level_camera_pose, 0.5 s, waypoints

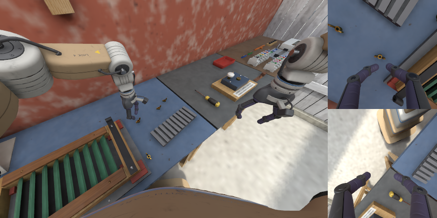R 330 342 243, 0 100 0, -94 0 33, 54, tips 0 -36 146, 0 35 146. L -153 454 346, -1 100 0, -20 0 -98, 15, tips 0 16 146, 0 -16 146. Base. Camera 528, 0 76 65, 100 0 0
R583585311500600500406500533054t500500500i500500500 L462613336499600500480500402015t500500500i500500500 B500500500

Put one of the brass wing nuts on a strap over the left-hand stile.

R583585311500600500406500533055 L462615336500600499548500412016t500500499
